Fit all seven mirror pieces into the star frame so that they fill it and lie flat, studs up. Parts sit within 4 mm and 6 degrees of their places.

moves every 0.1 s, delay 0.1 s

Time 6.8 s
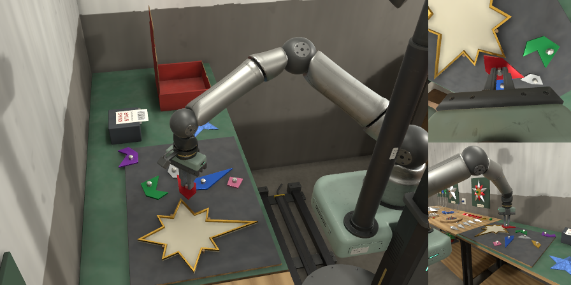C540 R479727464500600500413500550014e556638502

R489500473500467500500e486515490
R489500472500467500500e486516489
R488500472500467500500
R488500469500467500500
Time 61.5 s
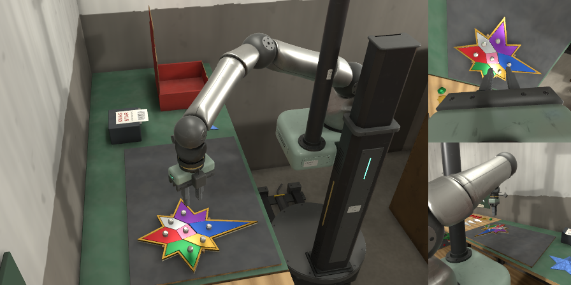C540 R485712438500600500583500555028e531641515

R501498500
hold
R500500500
hold
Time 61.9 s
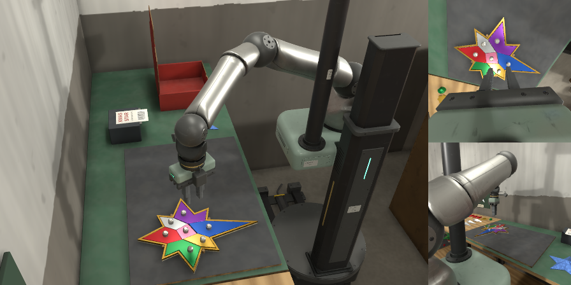C540 R485712438500600500583500555028e531640515

hold
hold
hold
hold
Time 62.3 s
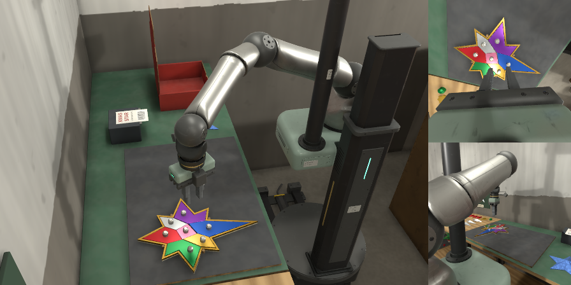C540 R485712438500600500583500555028e531640515

hold
hold
hold
hold
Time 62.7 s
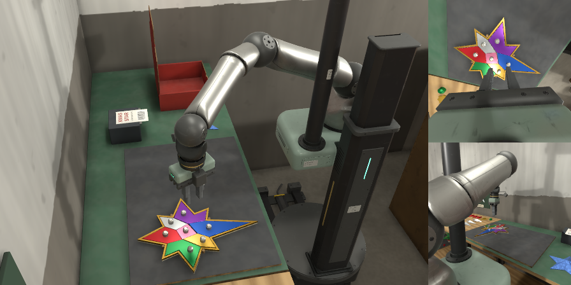C540 R485712438500600500583500555028e531640515

done
